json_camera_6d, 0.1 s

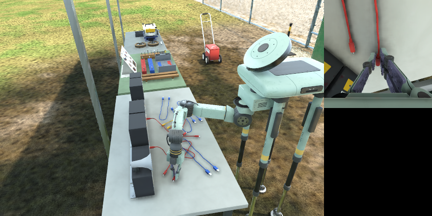R 73 365 1199, 1 91 41, 92 15 -37, 11. Base. Camera 1808, -7 -84 -53
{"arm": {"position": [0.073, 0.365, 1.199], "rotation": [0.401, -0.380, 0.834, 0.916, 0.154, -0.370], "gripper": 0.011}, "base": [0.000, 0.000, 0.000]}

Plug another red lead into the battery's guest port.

{"arm": {"position": [0.120, 0.363, 1.189], "rotation": [0.219, -0.400, 0.890, 0.975, 0.052, -0.217], "gripper": 0.000}, "base": [0.000, 0.000, 0.000]}
